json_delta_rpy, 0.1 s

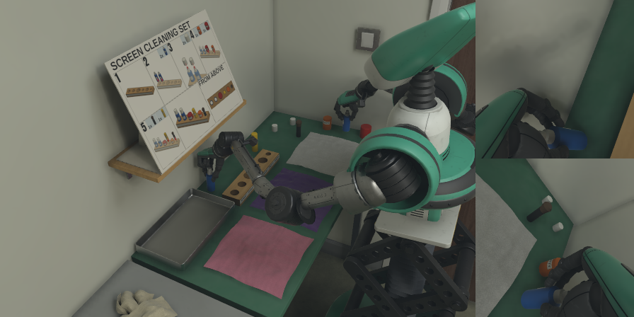R 353 -507 94, -1 -26 -97, 100 -1 0, 21, tips 16 28 124, 24 62 125, 6 66 125, -10 43 56, -22 42 51. L 659 39 75, 13 22 -97, -86 50 0, 22, tips 15 -27 124, 24 -63 125, 6 -65 125, -10 -43 56, -22 -42 51. Base. Camera -90 1070 1029, 43 -70 -57, -87 -49 -5

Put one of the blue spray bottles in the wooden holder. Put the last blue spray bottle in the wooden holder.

{"right": {"position": {"x": 3.8, "y": 8.2, "z": 3.7}, "grip": 0.06}, "left": {"position": {"x": -1.2, "y": -0.3, "z": 3.3}, "grip": 0.08, "index": {"index_x": -0.9, "index_y": 1.4, "index_z": -0.2}}}
